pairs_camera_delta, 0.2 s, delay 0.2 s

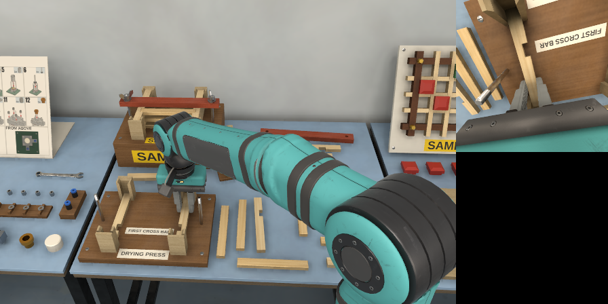R -107 137 1048, 2 78 62, -100 -3 6, 19. Camera 802, -2 -78 -63

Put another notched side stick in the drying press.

position x=+0 y=+8 z=+6 rotation rx=+0.1 ry=-0.1 rz=+0.1 grip=-8
